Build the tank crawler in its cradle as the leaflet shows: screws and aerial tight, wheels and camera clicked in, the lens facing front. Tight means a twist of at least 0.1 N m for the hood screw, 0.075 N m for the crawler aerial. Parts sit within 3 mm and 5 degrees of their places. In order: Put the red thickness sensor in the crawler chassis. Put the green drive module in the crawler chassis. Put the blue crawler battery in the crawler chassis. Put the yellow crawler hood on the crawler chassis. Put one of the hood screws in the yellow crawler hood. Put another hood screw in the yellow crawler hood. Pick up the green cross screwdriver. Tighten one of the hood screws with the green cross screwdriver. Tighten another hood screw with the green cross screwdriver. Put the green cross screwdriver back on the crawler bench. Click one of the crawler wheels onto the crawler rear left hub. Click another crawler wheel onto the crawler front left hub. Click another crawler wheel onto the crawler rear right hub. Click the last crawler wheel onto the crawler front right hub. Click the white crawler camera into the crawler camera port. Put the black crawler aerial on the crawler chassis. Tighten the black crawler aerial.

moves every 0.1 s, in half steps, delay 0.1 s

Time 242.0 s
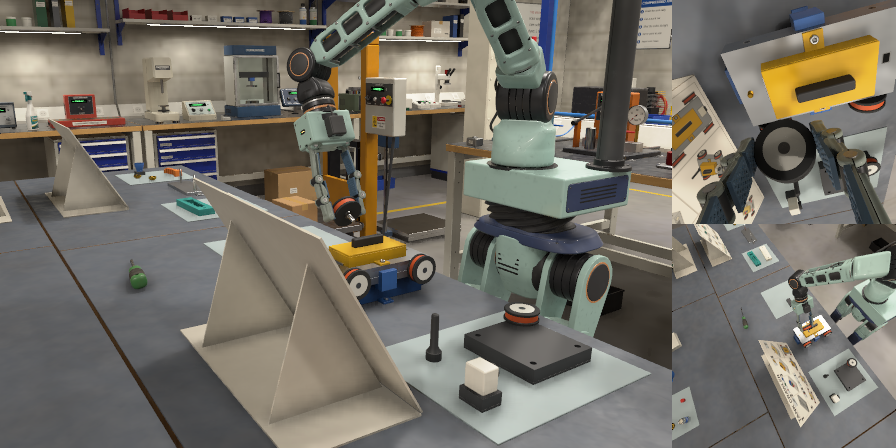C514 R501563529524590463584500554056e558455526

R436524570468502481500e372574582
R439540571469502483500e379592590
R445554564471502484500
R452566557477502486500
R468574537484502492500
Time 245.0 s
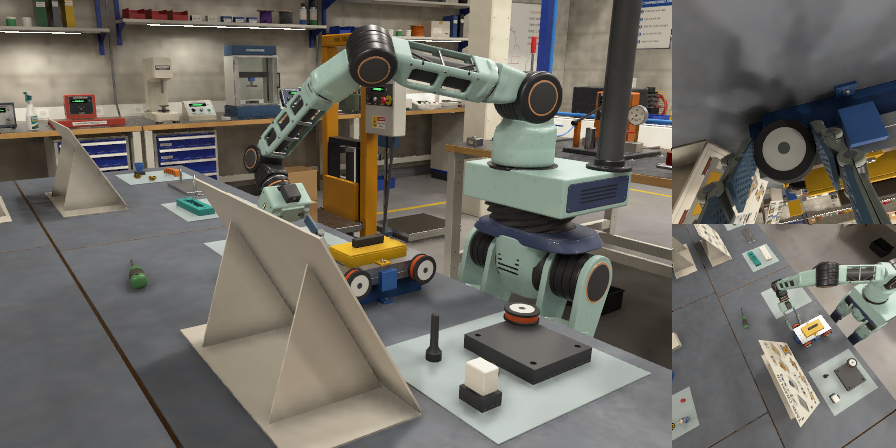C514 R488595543541564435584500554056e517495552

hold
R499498503
R500498500500500500517
hold
hold
hold
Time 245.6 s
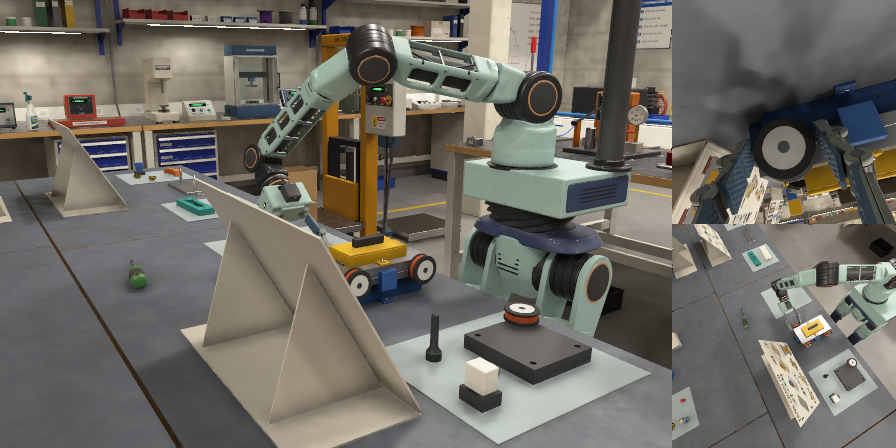C514 R488595543541564435584500554070e517494552

R499498503e500504496
R491484515
R483466527
R488440529
R501420517
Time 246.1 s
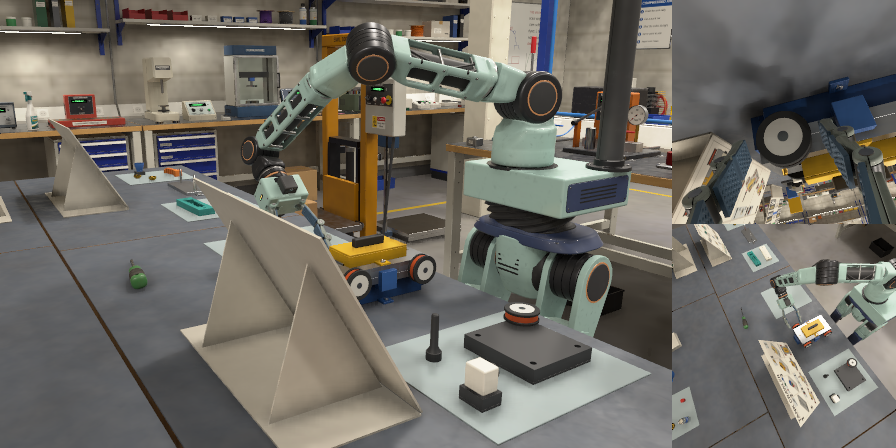C514 R485589547541564435584500554073e517493554

R520410496503500501500e529432477
R536412476505498502503
R556430457515498509500
R572452448526500515500
R582476442535498522500e627400405
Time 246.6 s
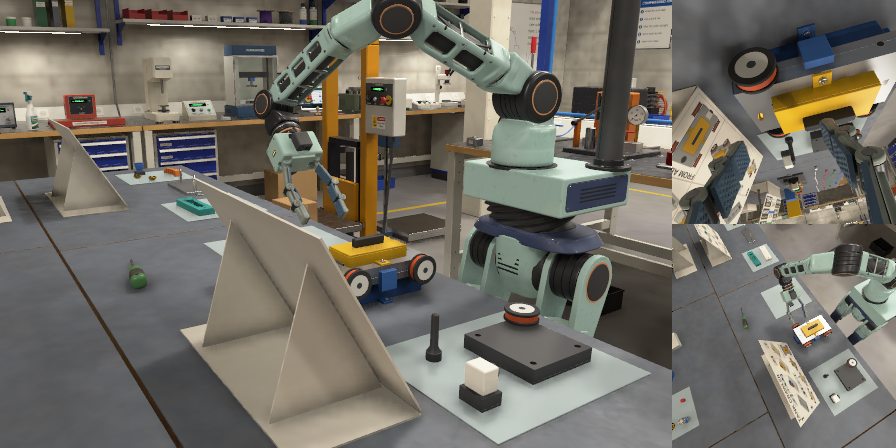C514 R495568542537572441585501553076e528472546

R586494440542498523500e649410411
R587500439545498524500e661406450
R587502444544498527500e662404493
R587502444544498527500e653416518
R588500441545500524500e637440523
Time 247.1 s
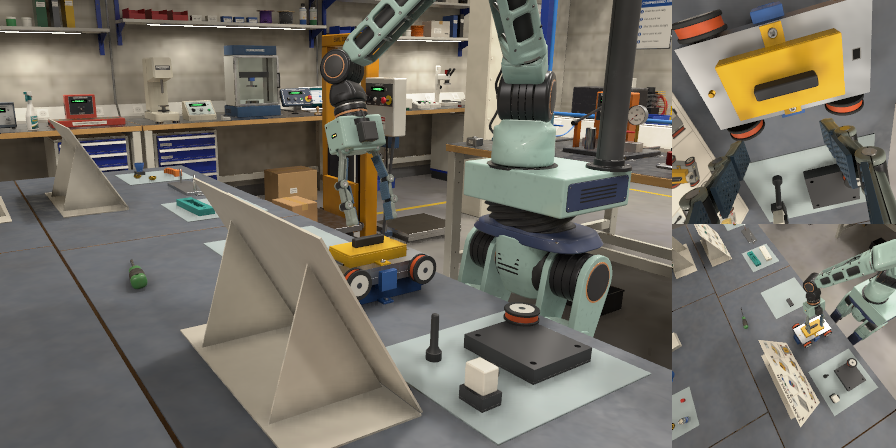C514 R519566526516595474584500554076e569445531

R586500440546500526500e623466513
R584500441544498527500e609488496
R587500438544500527500e605510471
R585500438544500527500
R586500440544500527500
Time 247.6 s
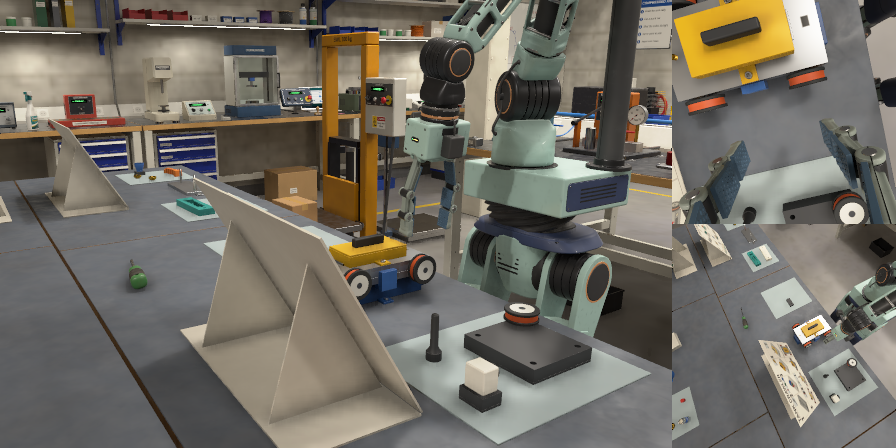C514 R542566510491598516584500554076e602437532

R586500442542500528500
R585506445539502525500
R580514449537502521500
R565524458528500514500
R551532468516500508500
